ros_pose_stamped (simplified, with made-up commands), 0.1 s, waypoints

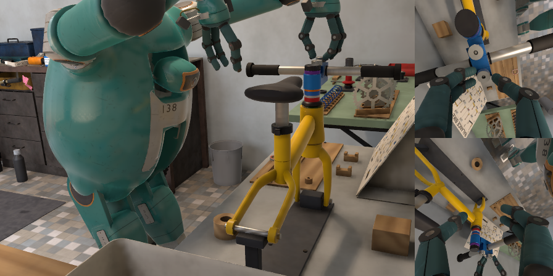R 319 -49 391, 16 22 -96, -81 59 0, 58, tips 0 -38 145, 12 37 147, -12 37 147. L 467 172 386, 0 -1 -100, -96 29 0, 27, tips 0 23 145, 12 -21 146, -12 -22 146. Base. Camera 743 -920 522, -47 83 -30, 88 47 -6
right_pose: {position: {x: 0.3186, y: -0.0494, z: 0.3911}, orientation: {x: -0.451, y: 0.882, z: 0.061, w: 0.122}}
right_gripper: {position: 0.0582}
right_thumb: {thumb_x: 0.0000, thumb_y: -0.0380, thumb_z: 0.1454}
right_index: {index_x: 0.0115, index_y: 0.0374, index_z: 0.1469}
right_middle: {middle_x: -0.0115, middle_y: 0.0371, middle_z: 0.1467}
left_pose: {position: {x: 0.4669, y: 0.1720, z: 0.3857}, orientation: {x: 0.594, y: -0.805, z: 0.002, w: 0.002}}
left_gripper: {position: 0.0270}
left_thumb: {thumb_x: 0.0000, thumb_y: 0.0226, thumb_z: 0.1454}
left_index: {index_x: 0.0115, index_y: -0.0212, index_z: 0.1464}
left_middle: {middle_x: -0.0115, middle_y: -0.0218, middle_z: 0.1464}
base: {forward: 0.0000, left: 0.0000, turn_left: 0.000}

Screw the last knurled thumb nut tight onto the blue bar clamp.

right_pose: {position: {x: 0.3185, y: -0.0494, z: 0.3913}, orientation: {x: -0.447, y: 0.884, z: 0.061, w: 0.121}}
right_gripper: {position: 0.0584}
right_thumb: {thumb_x: 0.0000, thumb_y: -0.0374, thumb_z: 0.1454}
right_index: {index_x: 0.0115, index_y: 0.0374, index_z: 0.1470}
right_middle: {middle_x: -0.0115, middle_y: 0.0375, middle_z: 0.1468}
left_pose: {position: {x: 0.4674, y: 0.1712, z: 0.3871}, orientation: {x: 0.883, y: -0.469, z: 0.000, w: 0.004}}
left_gripper: {position: 0.0266}
left_thumb: {thumb_x: 0.0000, thumb_y: 0.0227, thumb_z: 0.1453}
left_index: {index_x: 0.0115, index_y: -0.0210, index_z: 0.1464}
left_middle: {middle_x: -0.0115, middle_y: -0.0224, middle_z: 0.1464}
base: {forward: 0.0000, left: 0.0002, turn_left: 0.000}
